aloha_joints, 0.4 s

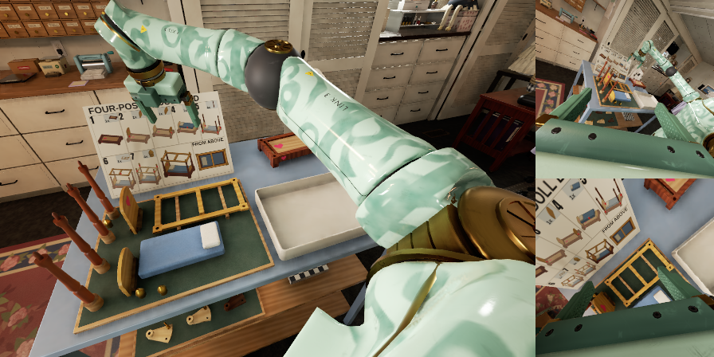R joints 111 23 -96 47 -137 116 41, 669 -303 288, 17 -26 -95, -84 -54 0, 110. L joints -3 52 56 111 -80 104 -54, 353 405 369, 49 -86 -14, -78 -51 36, 110. Torso joints 317. Base. Head -48 40. Camera 131 -64 543, 51 -57 -64, -74 -67 0
[-0.055, 0.903, 0.973, 1.943, -1.403, 1.812, -0.949, 1.00, 1.942, 0.398, -1.682, 0.812, -2.392, 2.019, 0.714, 1.00, 0.317, 0.000, 0.000, 0.000, -0.838, 0.697]

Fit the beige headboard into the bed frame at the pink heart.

[-0.055, 0.903, 0.973, 1.941, -1.403, 1.814, -0.952, 1.00, 1.942, 0.399, -1.681, 0.816, -2.392, 2.019, 0.717, 1.00, 0.317, 0.002, -0.073, 0.219, -0.837, 0.697]
